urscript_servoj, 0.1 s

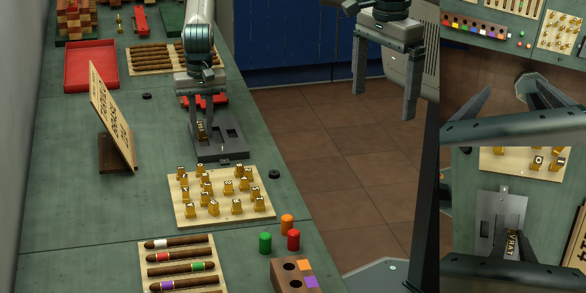R joints 95 56 -107 113 -92 77 -11, 545 -318 38, 0 0 -100, 93 -37 0, 27. L joints 120 51 -89 120 119 -101 72, 460 249 325, 0 0 -100, 0 -100 0, 128. Torso joints 704. Base. Camera 1361 1184 921, -44 -76 -48, -86 51 -3
servoj([1.6609, 0.9747, -1.8636, 1.9750, -1.6100, 1.3501, -0.1950]) # right
rq_move(201) # right
servoj([2.0901, 0.8887, -1.5531, 2.0927, 2.0696, -1.7618, 1.2570]) # left
rq_move(0) # left
set_torso([0.704])
set_base([0.000, 0.000, 0.0000])

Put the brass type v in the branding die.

servoj([1.6621, 0.9749, -1.8623, 1.9743, -1.6074, 1.3523, -0.1964]) # right
rq_move(191) # right
set_base([0.000, 0.000, 0.0003])
